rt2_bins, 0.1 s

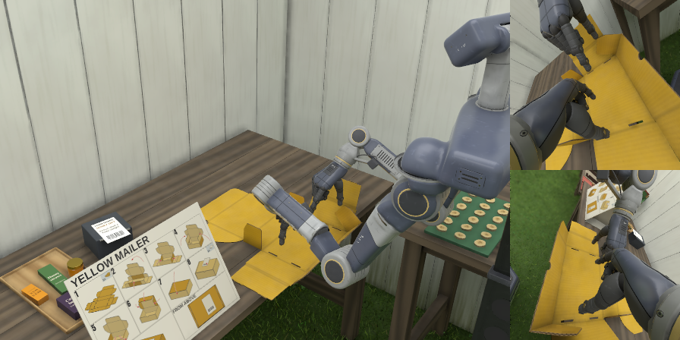R 467 -64 931, 1 6 -100, 35 93 6, 66, tips 15 -8 124, 15 102 125, 6 44 74, -10 40 66, -21 39 59. L 516 61 879, 0 0 -100, -14 99 -1, 49, tips 15 -1 125, 16 -85 126, 6 -44 74, -10 -40 66, -22 -39 60. Base. Camera -271 1228 1904, 54 -68 -50, -78 -62 0

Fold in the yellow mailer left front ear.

0 138 137 114 125 129 127 65 128 128 128 128 128 128 128 128 128 128 128 128 128 128 128 115 135 129 118 121 149 149 128 125 128 129 131 128 128 128 128 128 128 128 128 128 128 128 128 128
